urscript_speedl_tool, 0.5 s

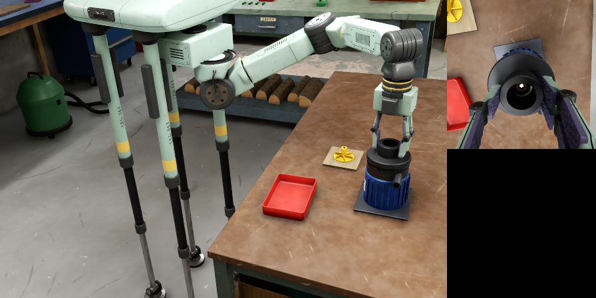R 358 581 975, 0 100 0, 81 0 -58, 53. Base. Camera 752, -4 50 87, 100 8 0

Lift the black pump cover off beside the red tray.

speedl(in_tool([-0.045, -0.019, -0.053, 0.00, -0.01, 0.03]), a=5)
rq_move(162)
set_base([0.000, 0.000, 0.000])
